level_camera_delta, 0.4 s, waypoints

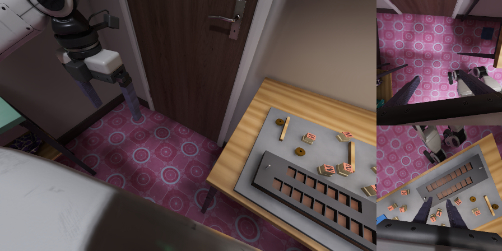R 409 313 67, 0 100 0, -33 0 94, 45. L -207 314 305, 0 100 0, 93 0 -36, 128. Base. Head 21 52. Camera 454, 0 79 61, 100 0 0

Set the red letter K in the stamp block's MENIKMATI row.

R500500501500500500500 L499500500500500500500 B500500419
